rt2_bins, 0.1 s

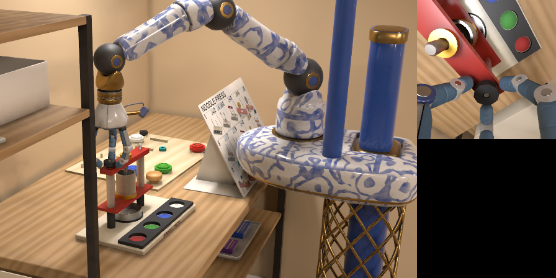R 436 458 197, 1 1 -100, -35 94 1, 38, tips 0 -27 146, 23 13 146, -23 14 146. Base. Camera -262 1713 725, 32 -90 -31, -94 -34 3

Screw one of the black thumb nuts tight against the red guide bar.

0 128 128 128 128 127 170 187 128 128 128 128 128 128 128 128 128 128 128 128
